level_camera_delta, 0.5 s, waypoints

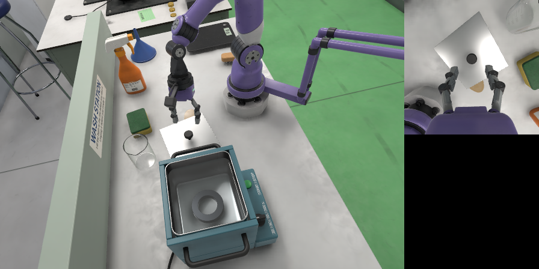R -114 554 479, -3 97 -26, -99 1 14, 55. Camera 1454, -10 79 60, 99 12 0

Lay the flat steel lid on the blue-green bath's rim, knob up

R498556485500500501500
